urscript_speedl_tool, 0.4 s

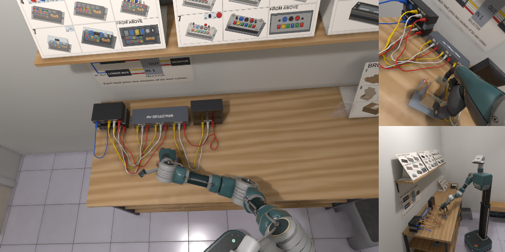R -227 1185 357, -4 100 -1, -16 1 99, 39, tips 15 10 117, 17 82 116, 6 45 63, -11 43 56, -22 42 51. Base. Camera 1276, -9 91 42, 100 10 0

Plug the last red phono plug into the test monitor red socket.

speedl(in_tool([-0.001, 0.001, 0.023, -0.01, 0.01, 0.00]), a=5)
rq_move(192)
set_thumb([0.000, 0.000, 0.000])
set_index([0.000, 0.000, 0.000])
set_middle([0.000, 0.000, 0.000])
set_ring([0.000, 0.000, 0.000])
set_little([0.000, 0.000, 0.000])
set_base([0.000, 0.000, 0.000])
